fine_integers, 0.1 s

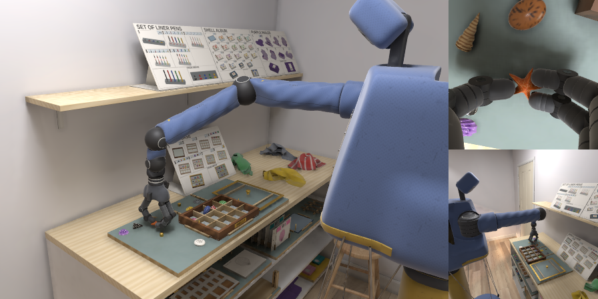R 818 139 38, 1 1 -100, -100 -9 -1, 16, tips 0 -21 158, 15 18 160, -15 18 160. Base. Camera -80 1105 772, 50 -81 -30, -85 -53 3
81780,13918,3807,-23116,21096,-10,1590,0,-2069,15821,1517,1776,15965,-1517,1767,16019,0,0,0

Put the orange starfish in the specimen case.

81061,13022,6783,-23749,20379,17,118,0,-1610,15600,1517,1458,15830,-1517,1357,15858,-3,-4,2
